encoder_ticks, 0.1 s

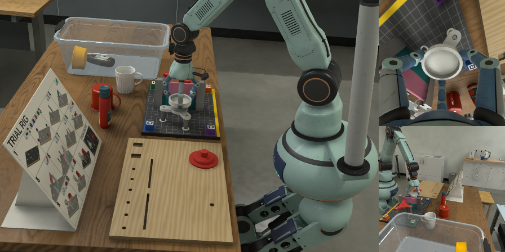R joints 25 20 113 8 39 -60, 382 -181 108, 0 1 -100, 87 50 0, 75, tips 0 -45 147, 41 23 146, -39 23 147. Torso joints 204. Base. Camera 416 1236 862, -5 -85 -52, -100 0 8
2328,2271,3331,2136,2491,1362,75,0,-45,147,41,23,146,-39,23,147,204,0,0,2048

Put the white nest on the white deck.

2327,2276,3333,2133,2480,1365,61,0,-32,144,23,13,142,-23,13,143,204,0,0,2048
